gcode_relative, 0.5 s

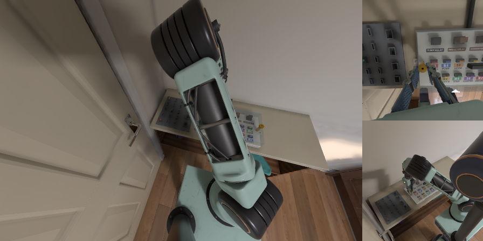R 459 133 95, 0 0 -100, 25 -97 0, 26. Base. Camera -14 155 701, 52 15 -84, 28 -96 0

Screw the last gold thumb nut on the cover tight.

G91 G1 X0.5 Y-0.6 Z0.5 A-0.3 B-0.3 C-0.8 S41.0
